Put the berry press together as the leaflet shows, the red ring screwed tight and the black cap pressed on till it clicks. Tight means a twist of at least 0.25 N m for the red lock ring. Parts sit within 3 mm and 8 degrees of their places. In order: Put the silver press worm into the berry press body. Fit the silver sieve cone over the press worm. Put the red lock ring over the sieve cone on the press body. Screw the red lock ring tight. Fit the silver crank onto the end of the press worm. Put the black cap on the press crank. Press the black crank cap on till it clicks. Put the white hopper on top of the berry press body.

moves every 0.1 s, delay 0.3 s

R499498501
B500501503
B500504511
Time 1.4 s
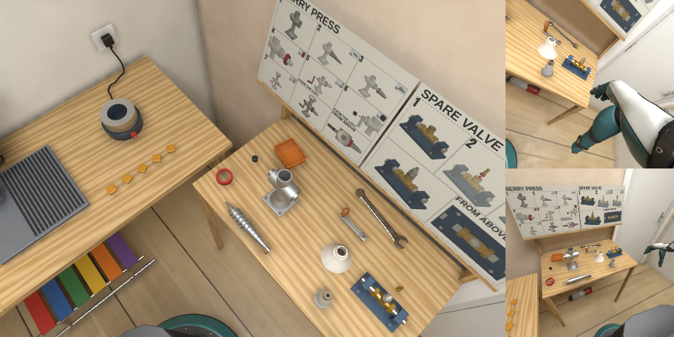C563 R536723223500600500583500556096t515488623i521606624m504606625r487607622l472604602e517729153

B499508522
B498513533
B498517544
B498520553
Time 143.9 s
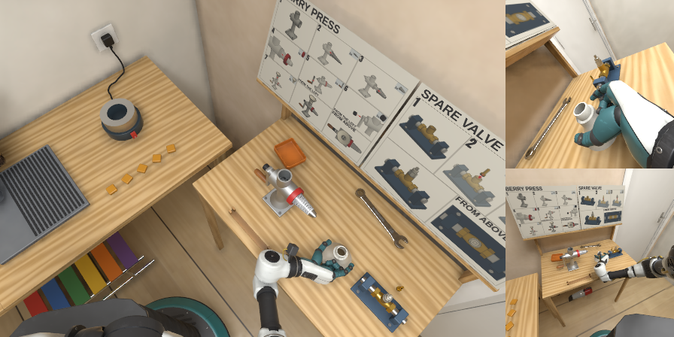C563 R562763309572534561565500424051t515502624i515592625m506544574r490540566l479539560e505714231

Ri500494500
Rt500504500i500494500
Rt500504500i500495500
Rt500504500i500495500
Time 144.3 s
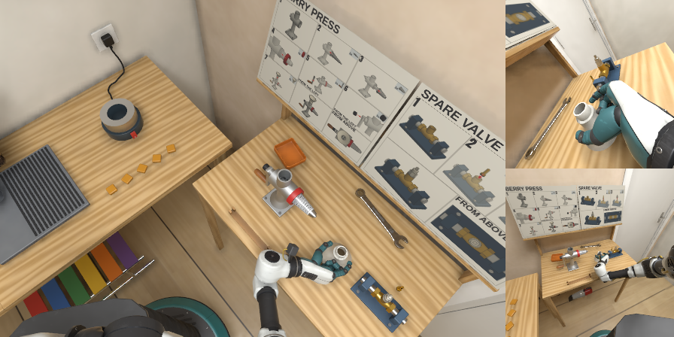C563 R562763309572534561565500424041t515508624i515583625m506544574r490540566l479539560e505714231

Rt500504500i500496500
Rt500504500i500496500
Rt500504500i500496500
Rt500504500i500496500
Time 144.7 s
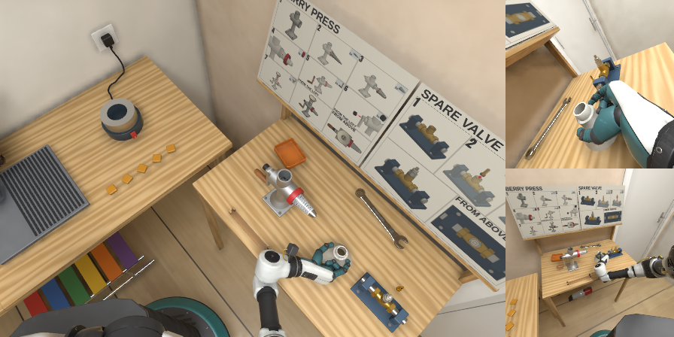C563 R562763309572534561565500424032t515513624i515576625m506544574r490540566l479539560e505714231

Rt500505500i500496500
Rr500500499
Rt500512498i501489498m500500498r500500497l500500498
Rt501519496i502481495m500500497l500500497
R499491500501500499500t502521495i503479494m500500497r500500497
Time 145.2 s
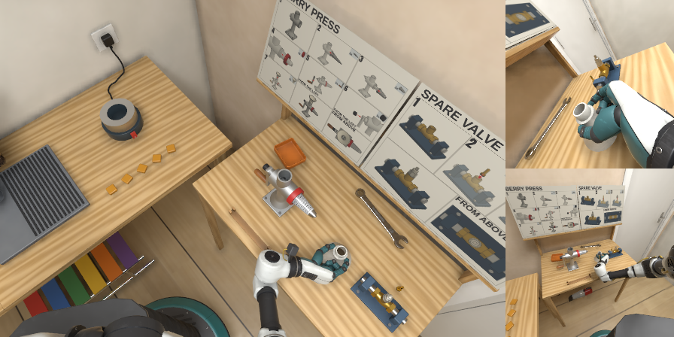C563 R562763309572534561565500424025t515518625i515572625m506544574r490540566l479539560e505714231

R499477500501499499500t502522495i503477494m500500497r500500497l501501497
R495467500506500501500m500500497r500500497
R487462500515502502500m500500497r500500497l501501498
R480464499522504503500m500500497r500500497l500500498
R477467500526504504500
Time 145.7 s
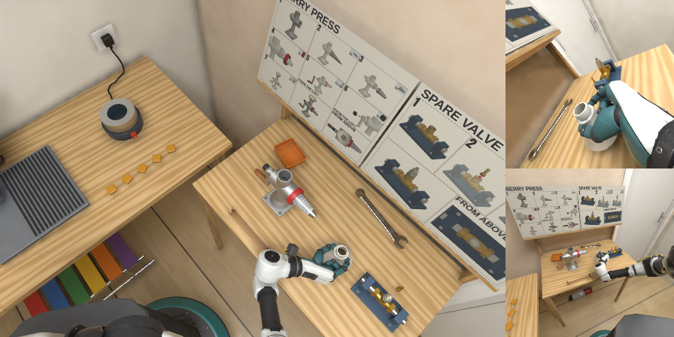C563 R562759309572533561565500424023t515520624i515571625m506544571r490540562l479539556e508711230

R476469501528504504500m500500497r500501497l500500498
R477470502528504504500
R478472503528504505500m500500497l500501498
R478473503528504505500
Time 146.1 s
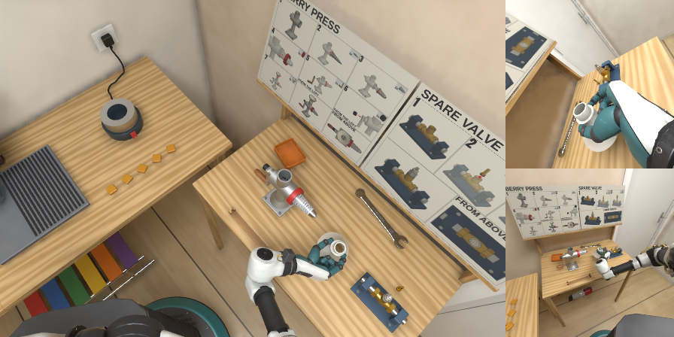C563 R555745309573519566562524425023t515519624i515571625m506544567r490540559l479540553e517700228

R477474504528503505500m500501498r499501499l500501499
R478475505527503505500
R479476507528502505500
R479478508528502504500r500502499
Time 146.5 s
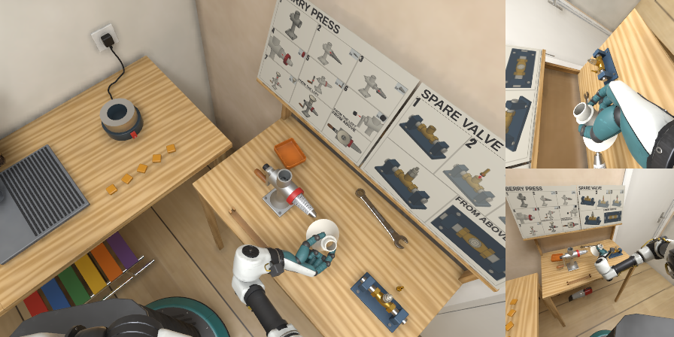C563 R546732309576497565555557438023t515519624i515571625m506544564r490541557l478541551e522692230

R479480509528501504500
R480482510528501505500
R481484512528500505500
R482487514527499505500
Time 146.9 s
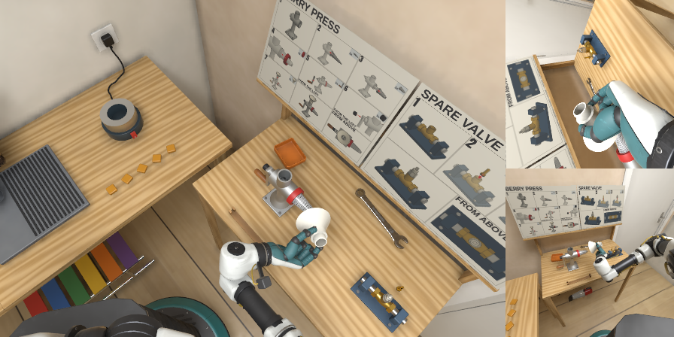C563 R538722311579478557548580464023t515519624i515571625m506545563r490542556l478541551e522692232

R484490517527498504500
R485493519527498504500
R487495521527497505500
R488497524528497505500
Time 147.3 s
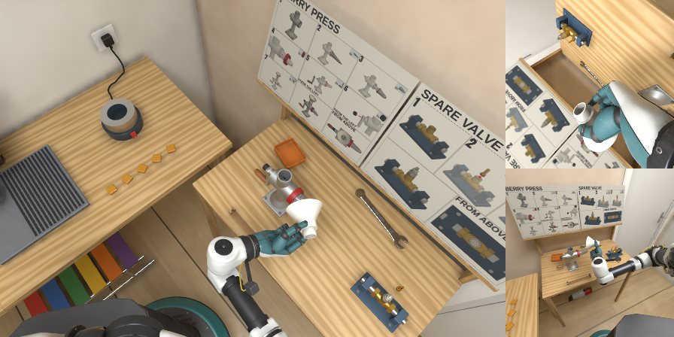C563 R531715315582464545541591499023t515519624i515571625m506545563r490543556l478541551e514703230

R490499526528496506500
R490501527527496506500
R491502528527496506500
R492503529527496506500
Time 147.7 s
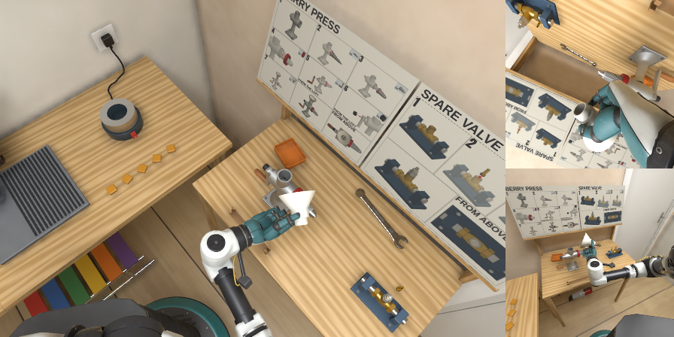C563 R526713323584454530534587536023t515519624i515571625m506545563r490543556l478541551e504715232

R493503530527496506500
R494504530527496506500
R495505532527496506500
R495505532527495506500
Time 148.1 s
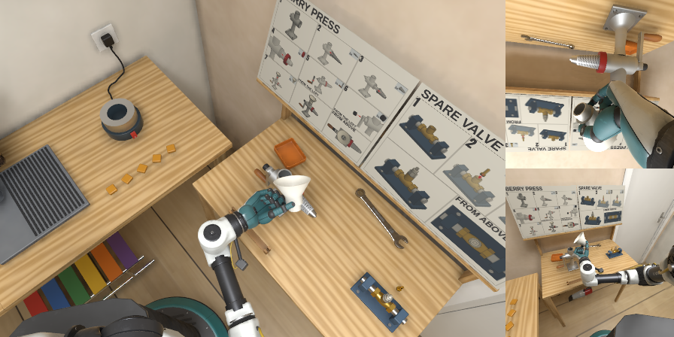C563 R523714334587453516525568569023t515519624i515571625m506545563r490543556l478541551e495723239

R495505532527495506500
R496506532527495506500
R497506529524496505500
R497505524520496505500
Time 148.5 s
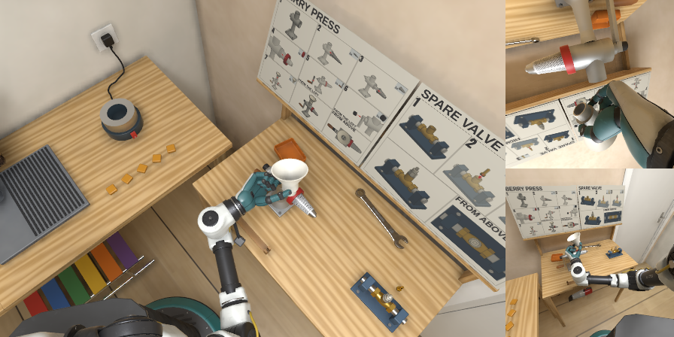C563 R521716346590457502516538591024t515519624i515571625m506545563r490543556l478541551e487728249

R497502516513497504500
R498500507507499502500
hold
hold
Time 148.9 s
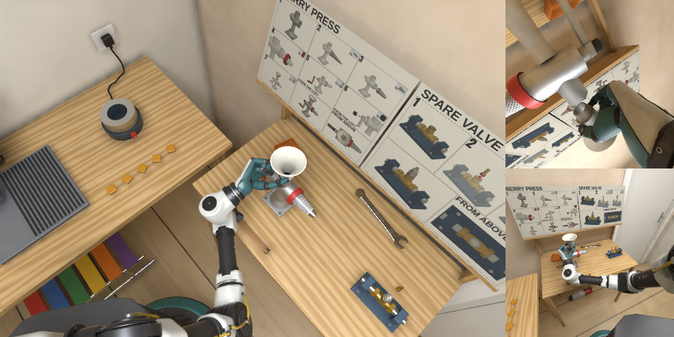C563 R520720358593465494509506599024t515519624i515571625m506545563r490543556l478541551e481729260

hold
hold
R500498499
R500498498
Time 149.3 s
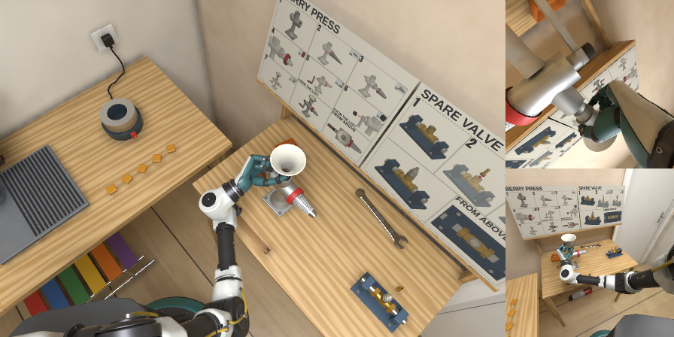C563 R520720360594467492508500600024t515519624i515571625m506545563r490543556l478541551e480729262

hold
hold
hold
R499499500
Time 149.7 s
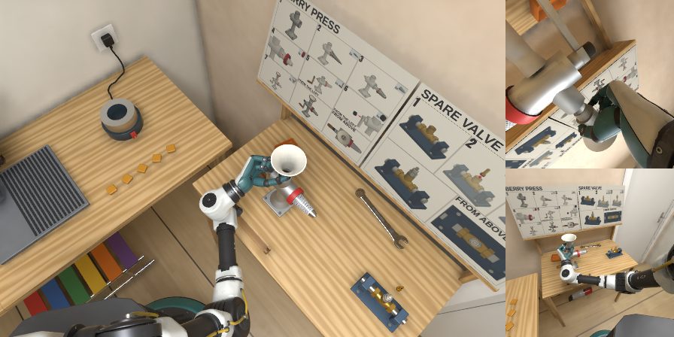C563 R520720360594467492508500600024t515519624i515571625m506545563r490543556l478541551e480729262

R498502500499500500500
R498504500
R498505500499500499500
R498504500
R498504500
R499504499
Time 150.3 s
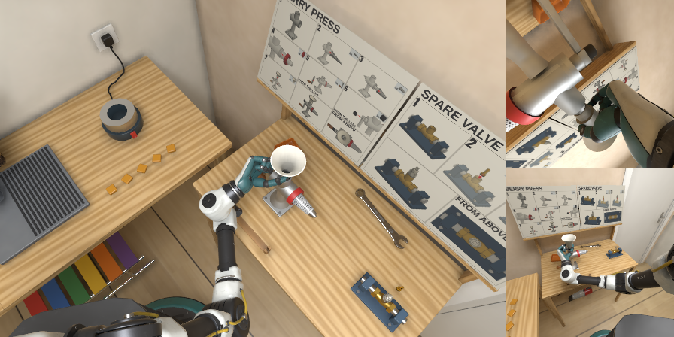C563 R520721360594467493508501600024t515519624i515571625m506545563r490543556l478541551e480729262

R499505499t500522495
R499505499499500500500
R498504500
R499504500
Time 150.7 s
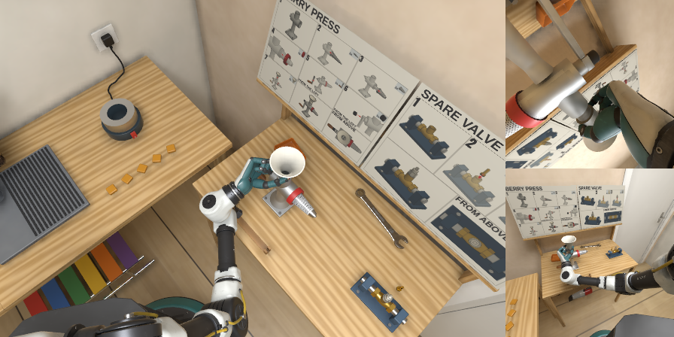C563 R520724360594466493508501600024t515519624i515571625m506545563r490543556l478541551e479729262

R499504500
R499505499
R499505499
R499504499
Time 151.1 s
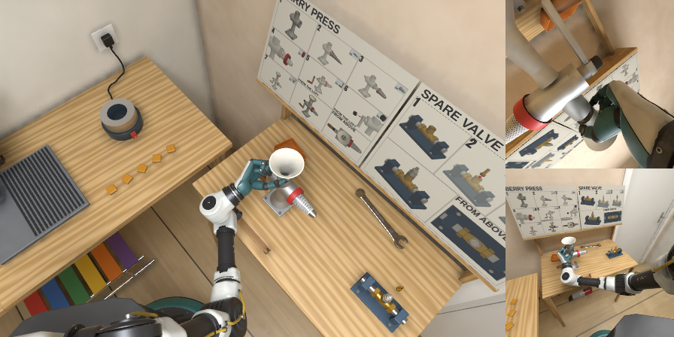C563 R520726360594466493508502600023t514519624i515571625m506545563r490543556l478541551e479730262

hold
Rt503522495
hold
hold
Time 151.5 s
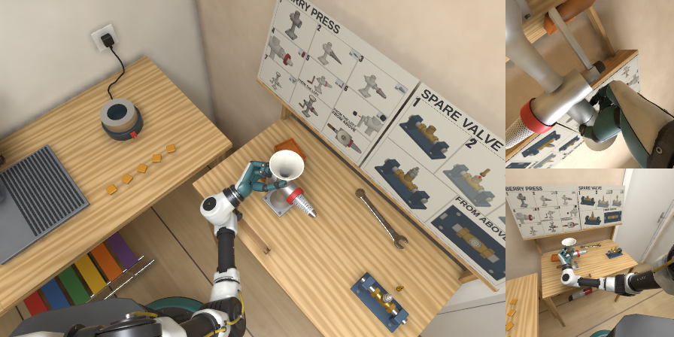C563 R520729360594466493508502600023t514519624i515571625m506545563r490543556l478541551e478730262

Rt501514497i502485496
Rt500503500i501496500
Rt499499500i500502500
Rt499497500i500504500
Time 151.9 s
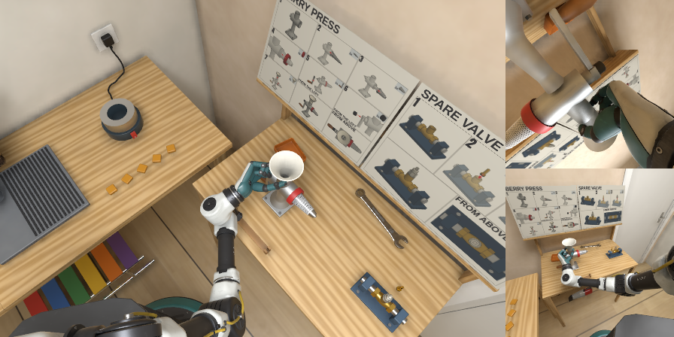C563 R520729360594466493508502600024t515519624i515571625m506545563r490543556l478541551e478730262

Rt500494500i500508500m500500501r500499501l500500501
Rt501481499i501519499m500499505r500498504l500499503
Rt501486500i500516500m500499506
R499498500t500493500i500509500m500500506r500499506l501498505
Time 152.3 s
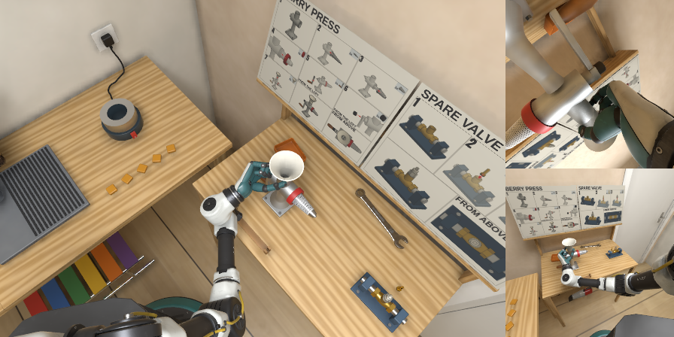C563 R520729360594466493508502600028t514516624i514574626m506545563r490543556l478541551e478730262

Rm500500506l500500504
Rt500501500m500500505r500500502l500500503
R494498500r500500502l500500502
R480498501m500500502r500500502
